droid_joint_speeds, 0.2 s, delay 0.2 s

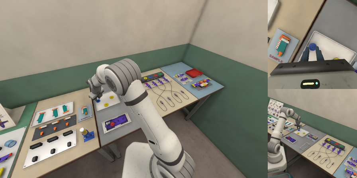R joints -52 39 91 7 33 -19, 451 524 844, 13 27 -95, 91 -41 1, 22. Torso joints 408. Base. Camera 5 159 1442, 71 8 -70, 11 -99 0

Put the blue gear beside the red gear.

[0.00, 0.04, -0.01, 0.01, -0.03, -0.01, 0.80, 0.000, 0.000, 0.000, 0.00]
